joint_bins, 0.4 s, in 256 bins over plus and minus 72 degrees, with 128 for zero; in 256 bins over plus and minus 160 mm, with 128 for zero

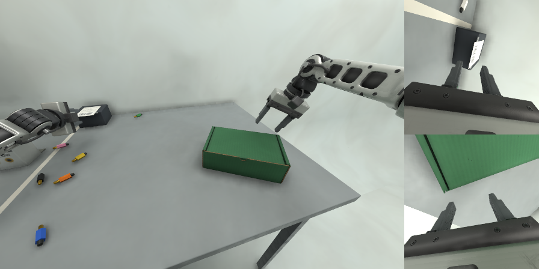R joints 104 10 -107 39 -54 78 23, 624 -73 97, 10 35 -93, -6 94 34, 70. L joints 134 107 -128 97 -148 39 -40, 445 679 99, 76 55 -35, 29 20 94, 38. Torso joints 304. Base. Head 18 34. Camera 124 27 347, 79 26 -55, 31 -95 0

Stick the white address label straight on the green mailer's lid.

128 128 128 128 128 128 128 163 127 128 129 127 129 127 127 82 128 128 128 128 128 128
